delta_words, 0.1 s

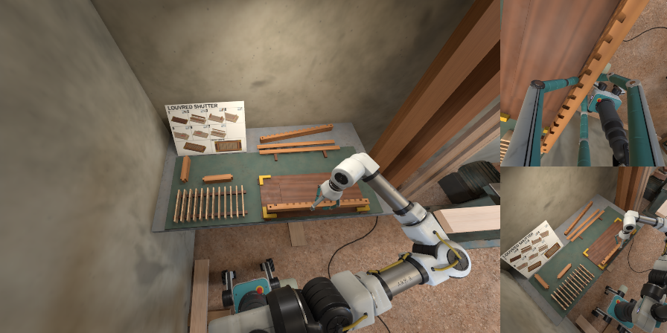R 318 827 270, -4 100 -6, 6 -6 -100, 38, tips 0 -17 200, 25 15 201, -25 16 201. Base. Camera 915, 0 86 50, 100 1 0

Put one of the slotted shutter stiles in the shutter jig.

R down 5 close 15t500523492i502484498m499483498
